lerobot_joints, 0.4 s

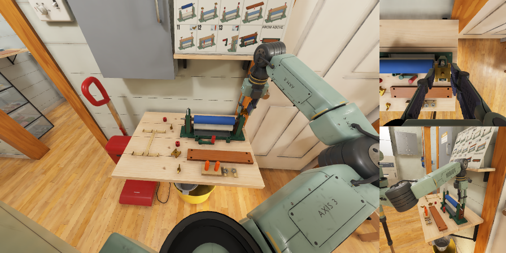R joints 49 102 -73 86 -81 101 23, 792 -35 181, 12 4 -99, 29 -96 0, 33. Torso joints 606. Base. Head 21 43. Camera 233 30 540, 68 26 -69, 36 -93 0
{"j1.pos": 49.0, "j2.pos": 102.2, "j3.pos": -73.0, "j4.pos": 86.3, "j5.pos": -81.3, "j6.pos": 100.5, "j7.pos": 23.3, "grip.pos": 28, "t1.pos": 605.8, "forward.pos": 0.0, "left.pos": 0.0, "turn_left.pos": 0.0, "pan.pos": 21.1, "tilt.pos": 43.4}

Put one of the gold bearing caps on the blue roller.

{"j1.pos": 49.4, "j2.pos": 101.4, "j3.pos": -73.6, "j4.pos": 87.5, "j5.pos": -81.8, "j6.pos": 99.7, "j7.pos": 23.8, "grip.pos": 21, "t1.pos": 605.8, "forward.pos": 0.0, "left.pos": -0.1, "turn_left.pos": 0.0, "pan.pos": 21.0, "tilt.pos": 43.3}
